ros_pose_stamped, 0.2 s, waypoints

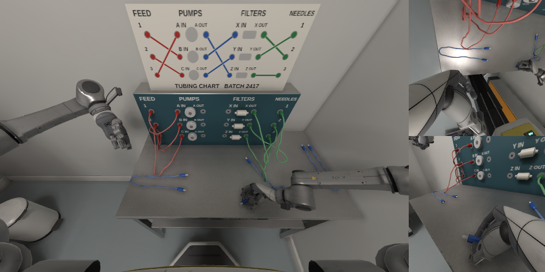R 356 -189 10, -28 58 -76, 90 43 -1, 1, tips 18 37 121, 19 63 123, 7 47 71, -11 45 63. L 446 272 330, -77 -64 1, 0 1 100, 17, tips 16 -27 122, 17 -74 123, 7 -47 80, -11 -44 72. Base. Head 0 46. Camera 136 0 687, 69 0 -72, 0 -100 0
right_pose: {position: {x: 0.3562, y: -0.1894, z: 0.0103}, orientation: {x: -0.501, y: -0.793, z: -0.182, w: 0.294}}
right_gripper: {position: 0.0011}
right_thumb: {thumb_x: 0.0176, thumb_y: 0.0375, thumb_z: 0.1213}
right_index: {index_x: 0.0193, index_y: 0.0626, index_z: 0.1232}
right_middle: {middle_x: 0.0069, middle_y: 0.0470, middle_z: 0.0713}
right_ring: {ring_x: -0.0108, ring_y: 0.0448, ring_z: 0.0631}
left_pose: {position: {x: 0.4455, y: 0.2723, z: 0.3299}, orientation: {x: 0.638, y: -0.300, z: -0.300, w: 0.643}}
left_gripper: {position: 0.0170}
left_thumb: {thumb_x: 0.0159, thumb_y: -0.0274, thumb_z: 0.1220}
left_index: {index_x: 0.0174, index_y: -0.0741, index_z: 0.1233}
left_middle: {middle_x: 0.0070, middle_y: -0.0470, middle_z: 0.0799}
left_ring: {ring_x: -0.0108, ring_y: -0.0437, ring_z: 0.0715}
base: {forward: 0.0000, left: 0.0000, turn_left: 0.000}
head: {pan: 0.001, tilt: 0.802}

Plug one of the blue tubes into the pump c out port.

right_pose: {position: {x: 0.3561, y: -0.1194, z: 0.0503}, orientation: {x: -0.545, y: -0.764, z: -0.196, w: 0.285}}
right_gripper: {position: 0.0000}
right_thumb: {thumb_x: 0.0190, thumb_y: 0.0522, thumb_z: 0.1163}
right_index: {index_x: 0.0221, index_y: 0.0476, index_z: 0.1159}
right_middle: {middle_x: 0.0069, middle_y: 0.0480, middle_z: 0.0678}
right_ring: {ring_x: -0.0108, ring_y: 0.0455, ring_z: 0.0611}
left_pose: {position: {x: 0.4453, y: 0.2722, z: 0.3307}, orientation: {x: 0.638, y: -0.301, z: -0.300, w: 0.643}}
left_thumb: {thumb_x: 0.0154, thumb_y: -0.0271, thumb_z: 0.1223}
left_index: {index_x: 0.0172, index_y: -0.0743, index_z: 0.1232}
left_middle: {middle_x: 0.0070, middle_y: -0.0471, middle_z: 0.0801}
left_ring: {ring_x: -0.0108, ring_y: -0.0437, ring_z: 0.0708}
base: {forward: -0.0003, left: -0.0001, turn_left: 0.000}
head: {pan: -0.007, tilt: 0.800}
